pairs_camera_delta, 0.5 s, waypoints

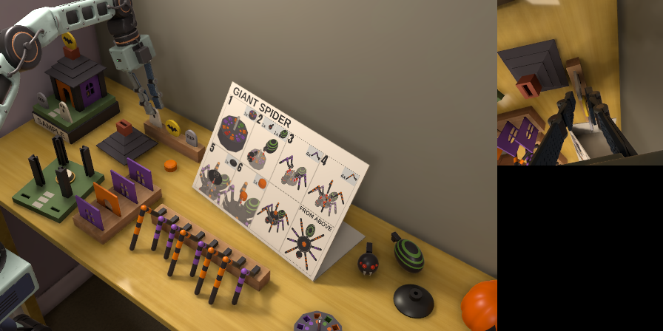R -257 -164 1679, 27 83 49, 62 -53 58, 22. Base. Camera 1131, 0 -73 -68

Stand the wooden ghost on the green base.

position x=-1 y=+12 z=+11 rotation rx=+0.1 ry=+0.0 rz=-0.1 | base forward=+0 left=+0 turn_left=+0.0
